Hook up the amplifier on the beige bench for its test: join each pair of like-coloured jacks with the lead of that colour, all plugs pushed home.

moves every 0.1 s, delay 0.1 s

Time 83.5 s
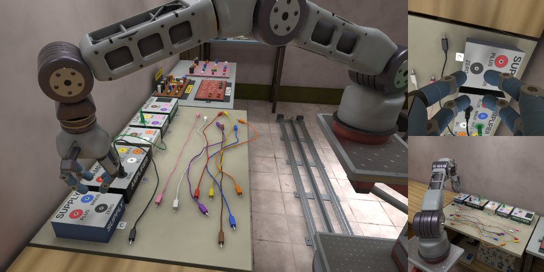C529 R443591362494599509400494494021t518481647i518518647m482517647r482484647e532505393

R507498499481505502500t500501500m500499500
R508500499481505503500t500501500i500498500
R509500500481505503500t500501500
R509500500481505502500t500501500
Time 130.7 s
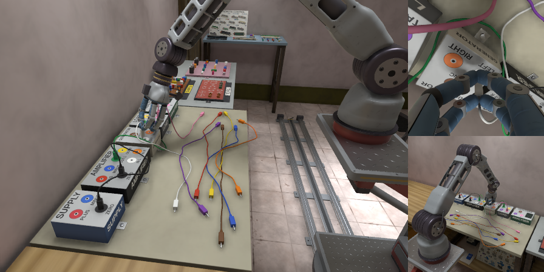C529 R454603450467592479554500416000t518497646i518506648m482512646r482496647e541479448

R505496503
R505501503
R502504502
R500506500
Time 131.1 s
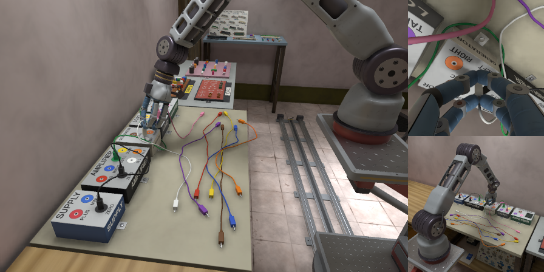C529 R456603451468592479554500416000t518497646i518506648m482512646r482496647e542479448

R500507500
hold
hold
hold
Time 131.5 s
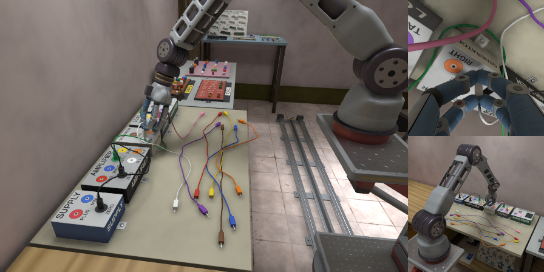C529 R456604451467592479554500416000t518497646i518506648m482512646r482496647e542479449

R500506499
R499509499
R499511499
R499511499
R500513499
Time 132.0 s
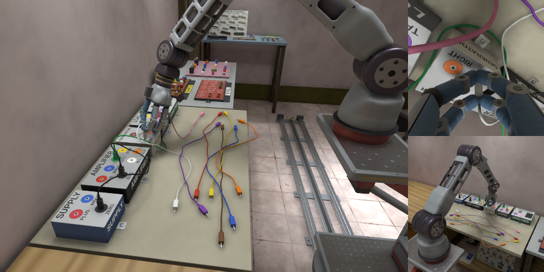C529 R455605451467592479554500416000t518497646i518506648m482512646r482496647e541480449

R500515498
R500515498
R500513499r500545460
R501513500
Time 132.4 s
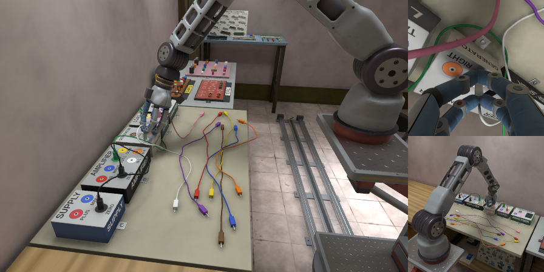C529 R455606450466592478554500416000t518497646i518506648m482512646r482496647e540481449

hold
R502513500
R502513499
R500513498
R499512498
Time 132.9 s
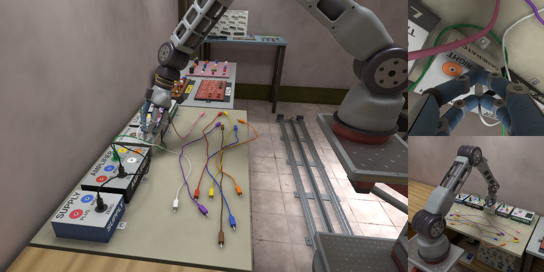C529 R455606450466591478554500416000t518497646i518506648m482512646r482496647e540481449

R499508499
R499505499
R500504500
R500504500501501499500
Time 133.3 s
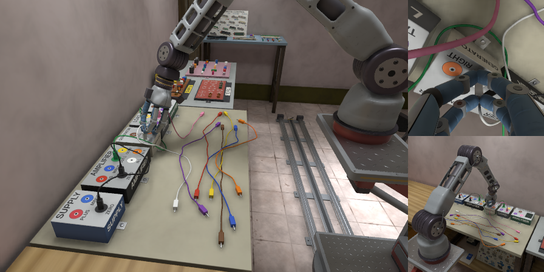C529 R455606450467592478555500416000t518497646i518506648m482512646r482496647e540481449

hold
hold
hold
hold
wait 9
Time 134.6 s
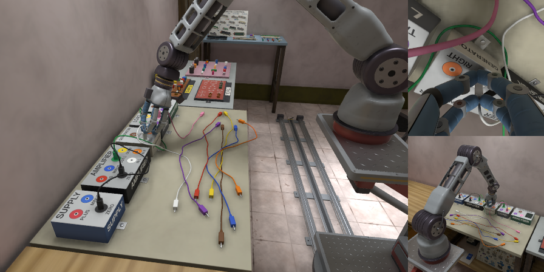C529 R455606450467592479554500416000t518497646i518506648m482512646r482496647e540481449

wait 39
R499503500t500533476i500451458m500455466r500544462
R499502500t500520486i500466475m500467480r500530478
Rt500499497i500494493m500490495r500503495
R499501500t500486500i500511498m500505500r500487500
R499500500t500487500i500513499m500507500r500485500
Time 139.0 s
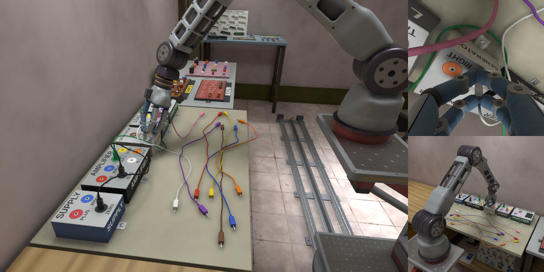C529 R455606450467592479554500416000t518494645i518506646m482512646r482495646e540481448

R500496500t500490501m500508501r500484501
R501489500t500496501i500506501r500493501
R502483500500500499500m500501501r500499501
R504481499499503496500m500499500
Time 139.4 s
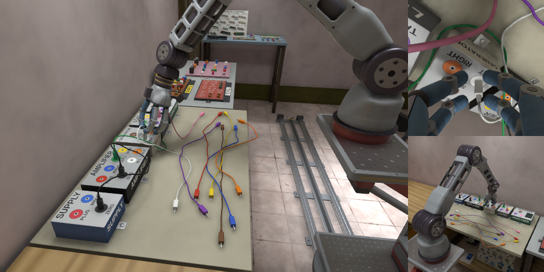C529 R456603450467592479554500416019t518482646i518517646m482519646r482480646e542479448

R506482497498506492500
R507483494497509488500
R509486492497511485500
R511488490497512484500
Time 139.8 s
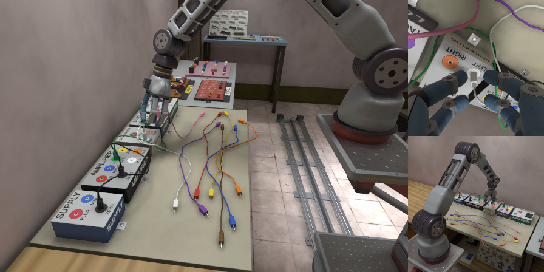C529 R458596449477595479545491411019t518482647i518518647m482518647r482482647e544476446

R512489488497512484500t500502500i500498500m500498500r500503500
R512490486496512484500t500501500i500499500m500499500r500502500
R512491484496511484500t500510496i500487495m500487495r500514494
R513493482496511484500t500502500i500499500m500499500r500502500
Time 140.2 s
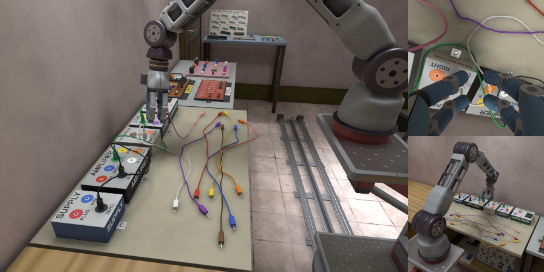C529 R464592443495597477526479406017t518484647i518516646m482517646r482484647e543477444

R513495480496512484500t500502499i500497499m500497499r500504499
R514496479496512484500t500509497i500487495m500487495r500514495
R514497478496512484500t500499501i500502501m500502501r500497501
R514497477496512484500t500503499i500496499m500496499r500504498
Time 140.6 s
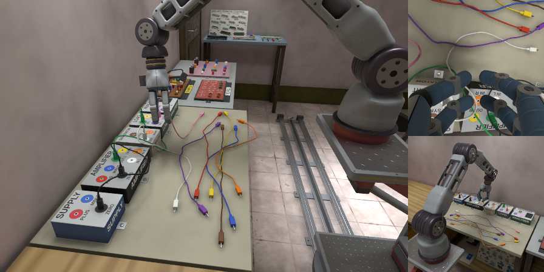C529 R470590435512595471504470405000t518492644i518506643m482507643r482494644e541479441

R515499476496512484500t500494502i500508503m500506503r500492503
R515500475496511484500i500505502
R515501473496511484500t500496502m500505502
R515502472496512484500
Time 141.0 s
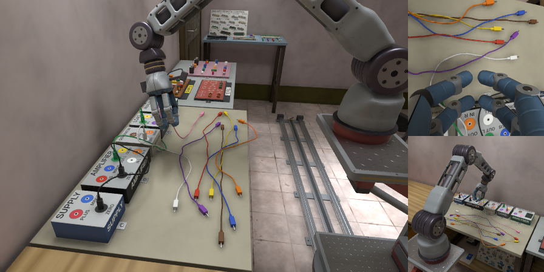C529 R476589425527589463482467407010t518487646i518513646m482512646r482488646e538482439

R516503471496512484500
R516504471496512484500
R516505470496512484500
R516507470496512484500
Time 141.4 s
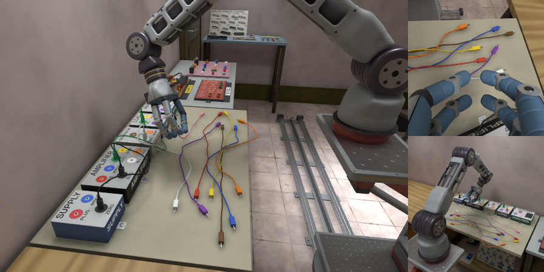C529 R483590413539579453459469414012t518486647i518514646m482514646r482486647e535486436

R516509469496511484500
R516510468495512484500
R516512468496512484500
R515514468496512484500
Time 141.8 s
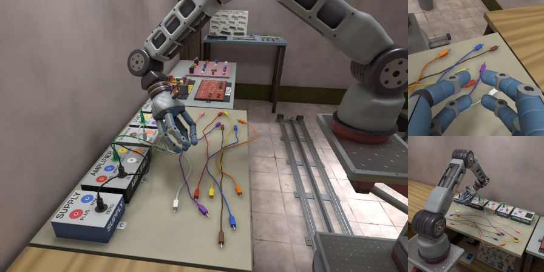C529 R490593399547566441439476425012t518486647i518514646m482514646r482486647e532490433

R515517468496512484500
R514520470496512485500
R513521473496511485500
R510523477496510486500
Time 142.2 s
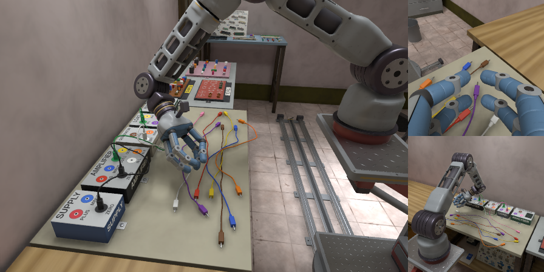C529 R496600386549553430423488437012t518486647i518514646m482514646r482486647e528498429

R508524483497509488500
R505522490498507491500
R502519495499506494500
R500511499499503497500
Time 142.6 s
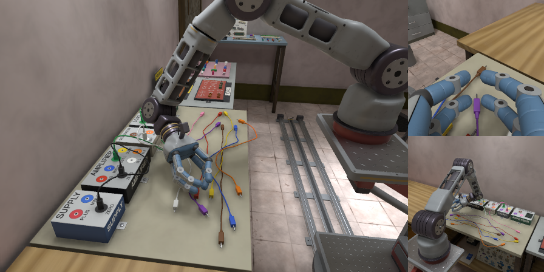C529 R499609380548542423416499446012t518486647i518514646m482514646r482486647e524507428

R500504500
hold
hold
R499506501
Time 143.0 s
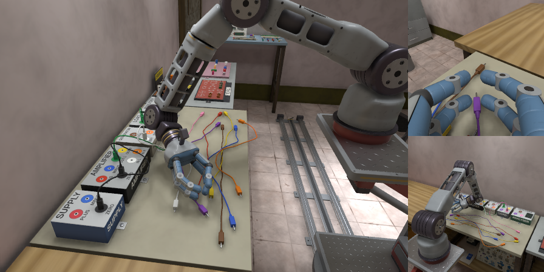C529 R499611380548541422415500448012t518486647i518514646m482514646r482486647e523508429

R498511501500498500500
R497516501500497500500
R498516501500497500500
R499516501
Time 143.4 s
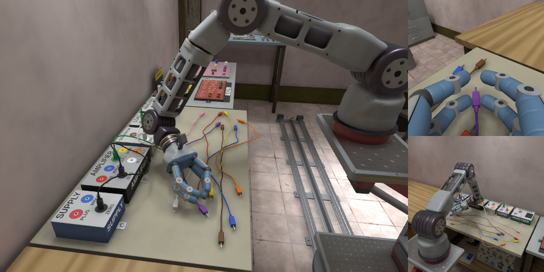C529 R498616380550540424416500445012t518486647i518514646m482514646r482486647e521514428

R500513500
R500511500
R500508500
hold
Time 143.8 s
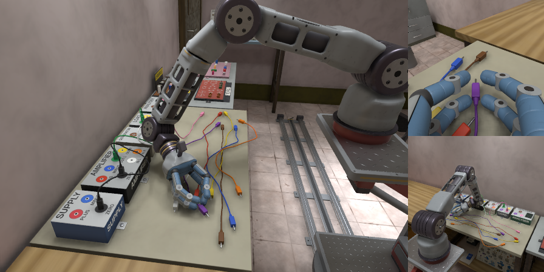C529 R498621380550540424417500445012t518486647i518514646m482514646r482486647e520518428

R500501500
Rt500502500i500499500m500499500r500502500
Rt500506500i500496500m500496500r500505500
hold
Rt500506500i500496500m500495500r500506500
